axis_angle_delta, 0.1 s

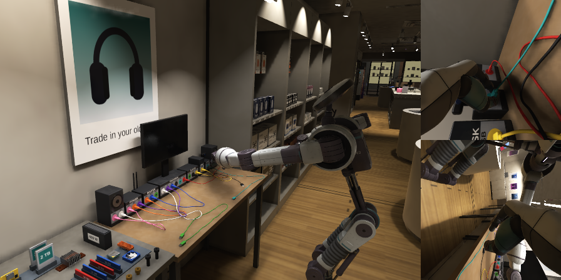R 417 -341 138, 61 44 -66, -50 86 11, 16, tips 21 33 153, 23 84 155, 9 54 92. L 1014 -217 57, 74 -8 -67, -5 98 -18, 2, tips 25 -41 153, 30 -71 155, 9 -56 79. Base. Camera -138 1760 835, 49 -84 -24, -86 -50 1

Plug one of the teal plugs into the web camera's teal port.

right position: 0.1 0.0 -0.1; rotation: 0.14 0.99 -0.03 0.1; gripper: 1.6; thumb: 0.0 0.0 0.0; index: 0.0 0.0 0.0; middle: 0.0 0.0 0.0
left position: 0.1 0.0 -0.2; rotation: 0.62 -0.49 -0.62 0.1; gripper: 0.0; thumb: 0.1 -2.6 -0.9; index: -0.1 2.4 -1.0; middle: 0.0 0.0 0.0
base: 0.0 0.0 0.0
